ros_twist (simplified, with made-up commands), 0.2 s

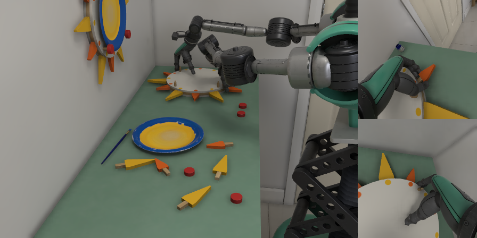R 731 -250 36, -18 7 -98, 90 -39 -19, 94, tips 15 -12 123, 23 97 127, 5 97 127, -10 40 66, -21 39 60. L 507 -194 21, -1 0 -100, 28 96 0, 26, tips 30 -26 124, 24 -69 126, 9 -64 124, -10 -43 56, -22 -41 51. Base. Camera 18 1131 603, 42 -78 -46, -89 -46 -3

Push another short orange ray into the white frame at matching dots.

right_twist: {linear: {x: 0.000, y: 0.000, z: 0.000}, angular: {x: 0.00, y: 0.00, z: 0.00}}
right_gripper: {position: 0.077}
right_thumb: {thumb_x: 0.000, thumb_y: 0.000, thumb_z: 0.000}
right_index: {index_x: 0.003, index_y: 0.016, index_z: -0.001}
right_middle: {middle_x: 0.005, middle_y: 0.018, middle_z: 0.000}
right_ring: {ring_x: 0.000, ring_y: 0.000, ring_z: 0.000}
right_little: {little_x: 0.000, little_y: 0.000, little_z: 0.000}
left_twist: {linear: {x: -0.029, y: 0.009, z: 0.002}, angular: {x: -0.05, y: 0.06, z: 0.07}}
left_gripper: {position: 0.031}
left_thumb: {thumb_x: -0.001, thumb_y: 0.018, thumb_z: 0.000}
left_index: {index_x: 0.001, index_y: -0.019, index_z: 0.002}
left_middle: {middle_x: 0.001, middle_y: -0.019, middle_z: 0.000}
left_ring: {ring_x: 0.000, ring_y: 0.000, ring_z: 0.000}
left_little: {little_x: 0.000, little_y: 0.000, little_z: 0.000}
cmd_vel: {linear: {x: 0.000, y: 0.000}, angular: {z: 0.00}}
